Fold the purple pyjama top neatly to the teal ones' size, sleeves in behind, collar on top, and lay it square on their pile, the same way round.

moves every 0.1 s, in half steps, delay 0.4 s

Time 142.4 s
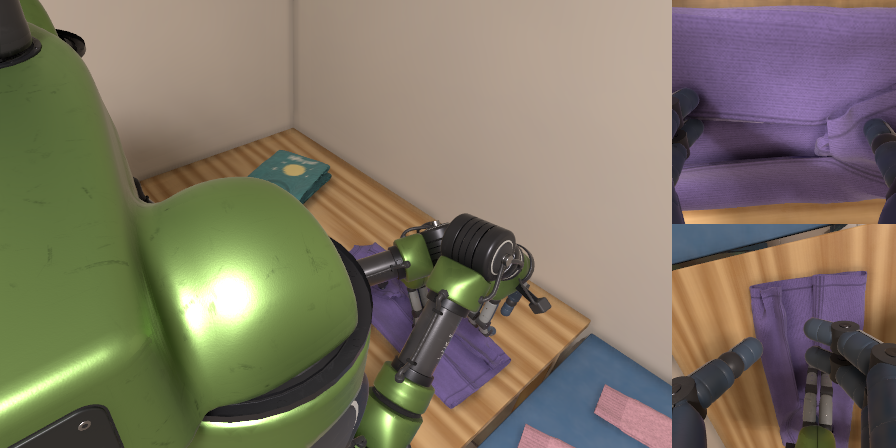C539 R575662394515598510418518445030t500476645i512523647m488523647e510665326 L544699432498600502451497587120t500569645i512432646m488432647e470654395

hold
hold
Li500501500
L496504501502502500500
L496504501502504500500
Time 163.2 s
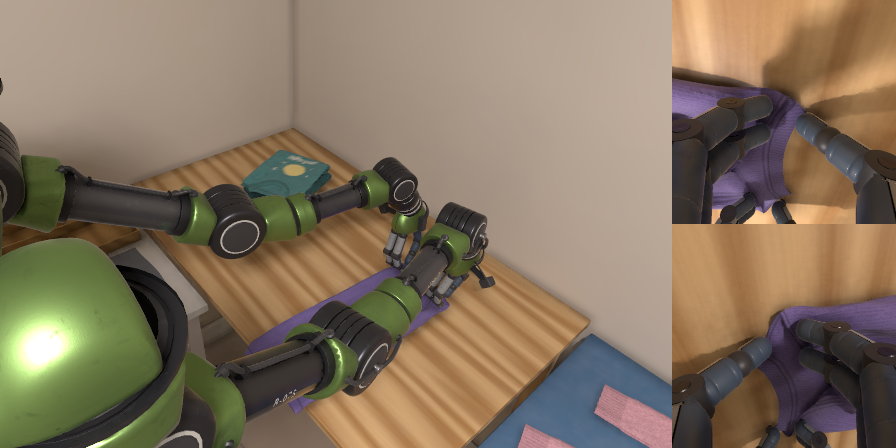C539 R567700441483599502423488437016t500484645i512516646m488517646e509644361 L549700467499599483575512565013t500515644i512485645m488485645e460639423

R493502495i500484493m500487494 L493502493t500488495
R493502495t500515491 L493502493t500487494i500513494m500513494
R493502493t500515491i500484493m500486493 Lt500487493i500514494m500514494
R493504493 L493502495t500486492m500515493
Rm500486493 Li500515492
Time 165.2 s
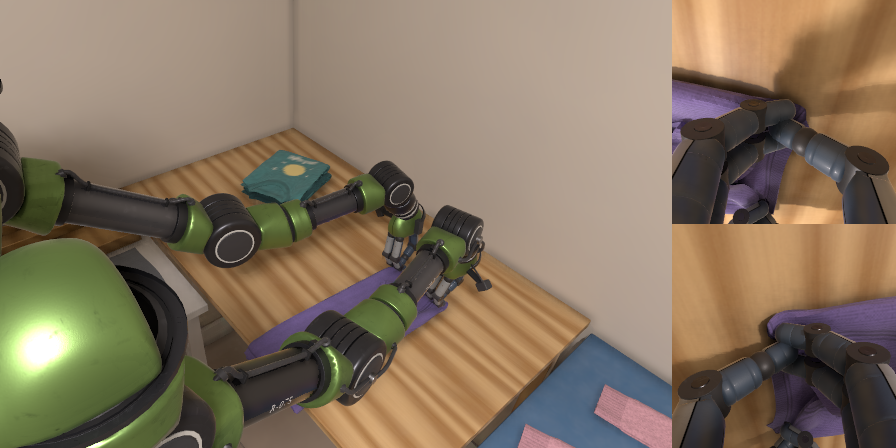C539 R565701440483599502423488437000t500501638i512503642m488502642e507647360 L547701465499599483575512565000t500498638i512499642m488499643e458643422

R490476490t500517489i500484491 L488474492503500495500
R488476490503500495500t500517489i500483491m500485492 L488474492
R488478490 L488476490504500497500
R488480490504500497500 L488480490t500508507i500497504m500497504
Rm500484492 L491486493502500498500
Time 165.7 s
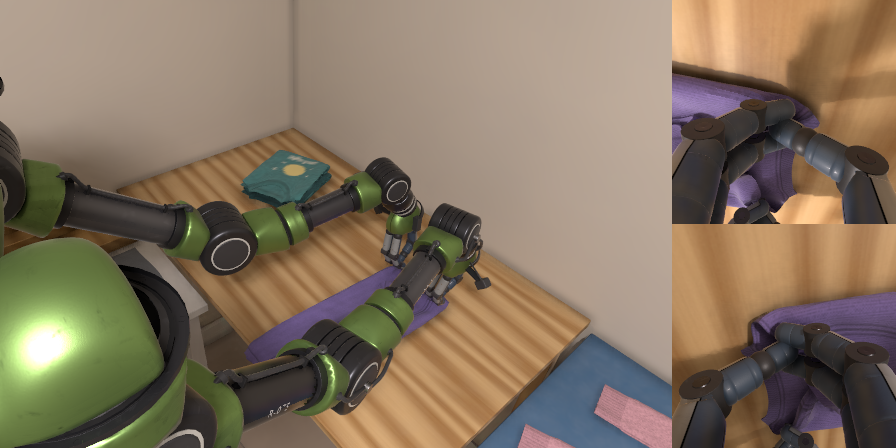C539 R564698439485599503423491437000t500501639i512503643m488502642e506650358 L546698465501599484575510565000t500498638i512499642m488499643e456647420

R495492495 Li500499503m500499503
Rt500518488 Lt500501501i500503499m500503499
Rm500484491 L498498498t500498500i500505498m500505498
Ri500482491 Lt500502501i500502499m500502499
L498498498i500501499m500501499
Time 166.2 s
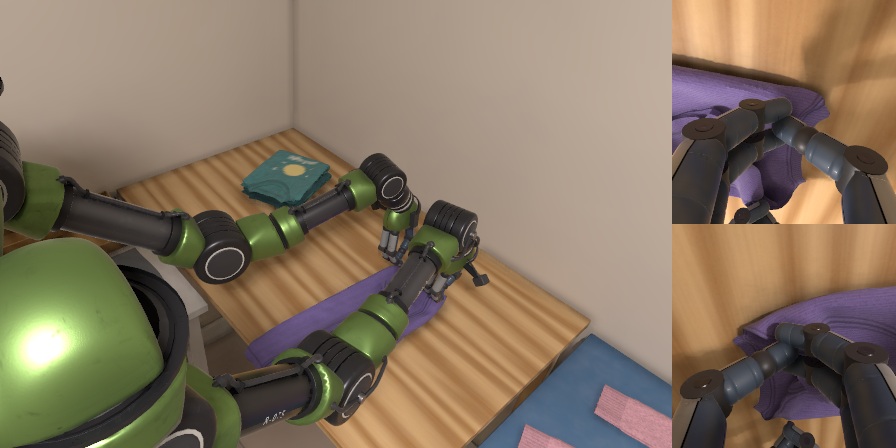C539 R563694437487599505422493437000t500501639i512503643m488502643e504653356 L544694463503599486575507565000t500501642i512496646m488496646e454650419

Lt500504502
Ri500482490 Lt500503501
hold
R500500500 Lt500505501i500499500m500499500
R500502502502500498500 Lt500513503i500491501m500490501
R503504504503500493500 Lt500521503i500482501m500482501
R505506507503500491500 L500498500502500500500t500522503i500480501m500480501
R508508509505500491500 Li500486500m500486500
R508508509503500491500 L502496502502500498500t500506500m500493500
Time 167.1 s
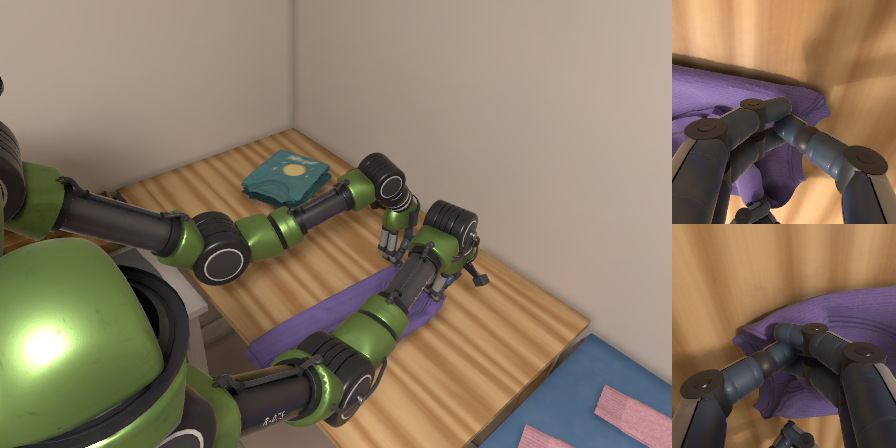C539 R563694437487599506422493437000t500501639i512502644m488501643e504653356 L544694463503599486575507565000t500502642i512496646m488497646e453651419

R505506507503500493500t500516490i500485491m500486492 L502496502504500497500
Rt500504498i500495497m500496498 L504496501
R500500500t500487505i500510502m500511503 L502498502504500497500
Rt500480506i500516503m500516503 L502498502t500499500i500501500m500501500
Rm500513503 L502498502504500497500
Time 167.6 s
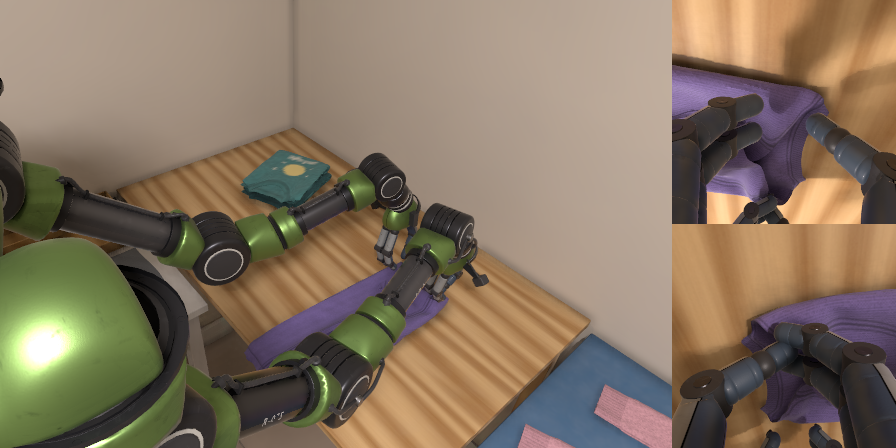C539 R564695439492599508422498437000t500501639i512502644m488501643e503654356 L544693464503599487575506565032t500525646i512477647m488476647e453651419

Rt500485503i500512502m500512502 L502496502
L502496502504500497500
R498496498t500494500i500506500m500507500 L502496502
R498492500 L504496501504500497500
R498488500
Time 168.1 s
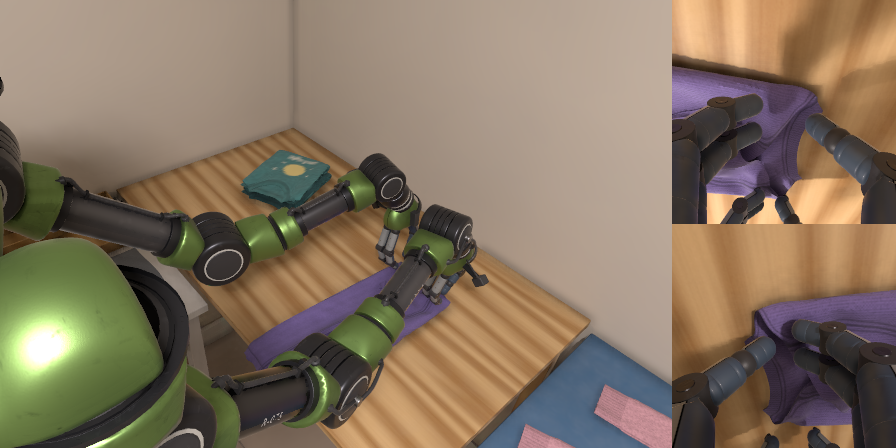C539 R565696439493599508422500437015t500483645i512516646m488515646e503654356 L545693464505599489575504566031t500524645i512477647m488477647e453651418

R500486502m500501500
R500486500 L502498500502500500500
R500486500 L500498500502500500500
R500488500 L500498500
R500490500
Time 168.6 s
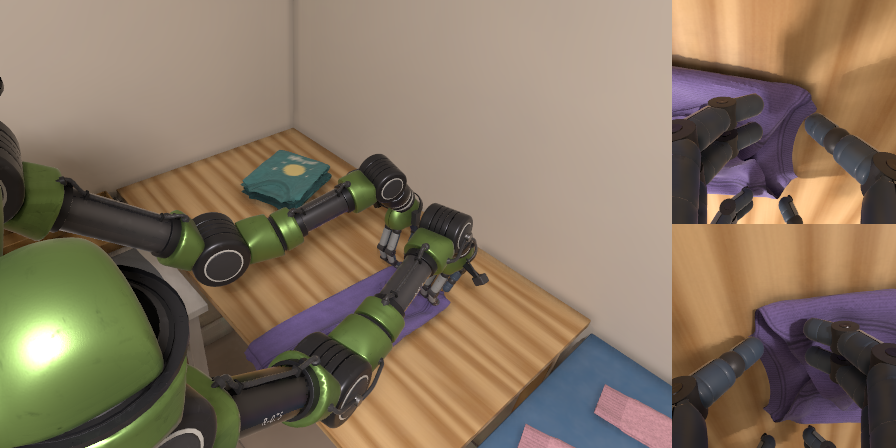C539 R565695439493599508422500437030t500476646i512523647m488523647e503654356 L546693465506599491576501566030t500524645i512477647m488477647e453651418

hold
hold
hold
R498500498 L498500498
R496504499 L500504498
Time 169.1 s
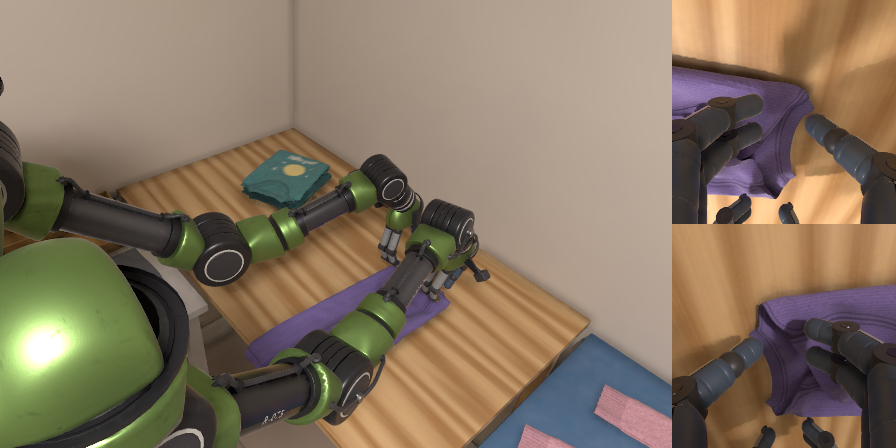C539 R565693440493599508422500437030t500476646i512523647m488523647e503653356 L547693465506599492576501566030t500524645i512477647m488477647e454651418

R496510499 L499510496
R494516499 L499516496
R495520497 L499518496
R495522497 L499520496
R495522497 L499520494
R494522499 L499520494
R494518499 L499518494
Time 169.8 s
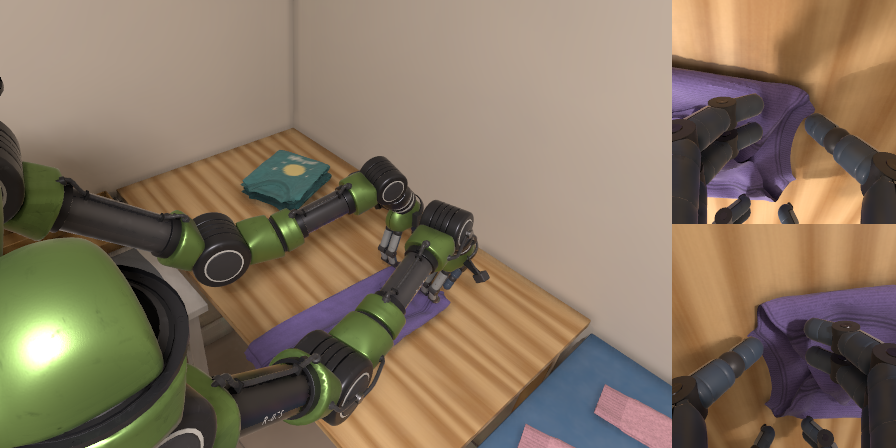C539 R565694440493599508422500437030t500476646i512523647m488523647e503653356 L547694465506599492576501566030t500524645i512477647m488477647e454651418

R496512499 L499512496
hold
R498504498
hold
R498500498 L498500498
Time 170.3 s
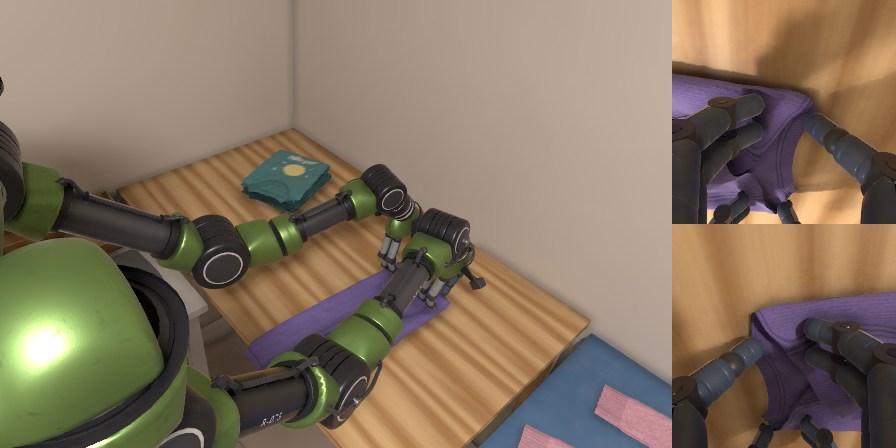C539 R564698440493599508422500437030t500476646i512523647m488523647e502655356 L547698464506599492575501566030t500524645i512477647m488477647e453651417

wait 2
R498500498 Li500499500
R498502498 L498502498
R498504498 L498504498
R498504498 L498506498
R498504498
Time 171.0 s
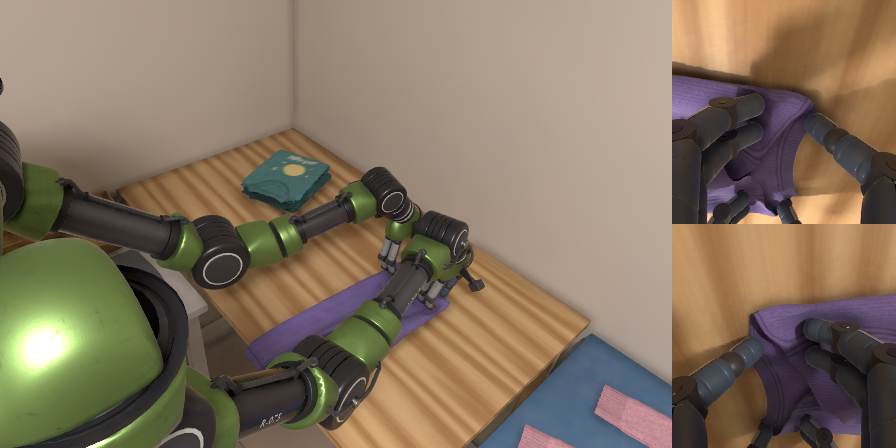C539 R564699440493599508422500437030t500476646i512523646m488523647e502655355 L547699464506599492576501566030t500524645i512478647m488477647e453652417

R500506498i500501501
Ri500502501 L500506500i500498501
hold
R498506498 L498506498
Li500498501m500499499
R495506497t500504499i500499500m500497499 L495506497t500496499i500501500m500504499
